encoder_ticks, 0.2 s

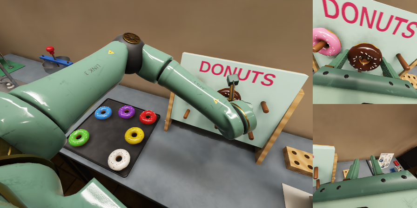R joints 116 30 -94 111 92 -137 -77, 569 -183 483, 83 -44 -35, -11 -73 67, 34. L joints 98 15 -111 102 60 -107 146, 586 63 261, 88 17 -45, 19 -98 0, 90. Torso joints 373. Base. Head 35 44. Camera 122 47 614, 59 41 -69, 57 -82 0
3365,2385,973,3311,3092,494,1173,34,3158,2218,787,3214,2726,828,3710,90,373,0,0,2048,2442,2545

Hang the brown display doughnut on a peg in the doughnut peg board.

3366,2386,973,3311,3092,494,1173,34,3150,2218,784,3168,2689,888,3666,83,373,0,0,2048,2441,2545
